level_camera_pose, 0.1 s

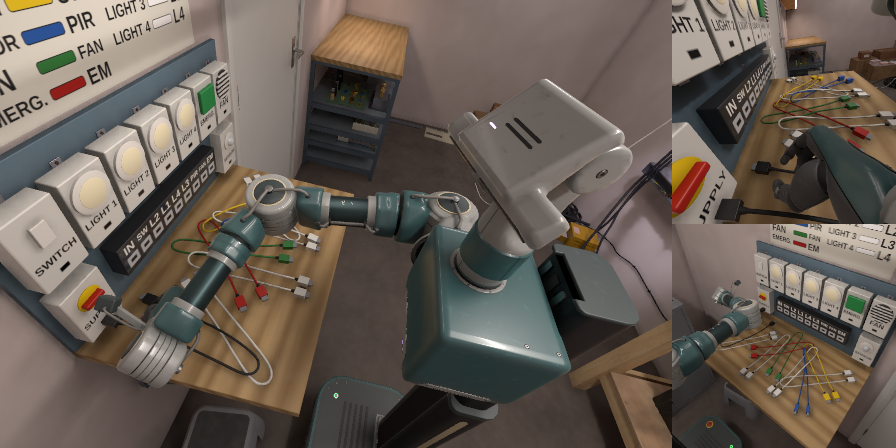R -293 656 346, -63 73 27, 41 2 91, 11, tips 13 30 123, 15 68 125, 7 44 67, -10 42 59, -22 41 54. Base. Camera 738, 11 71 70, 99 -15 0
R427664337437573527541502591011t500500500i500500500m500500500r500500500l500500500 B500500500

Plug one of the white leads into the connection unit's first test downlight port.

R436667347442573536555502584014t502496501m500500502r500500504l501500502
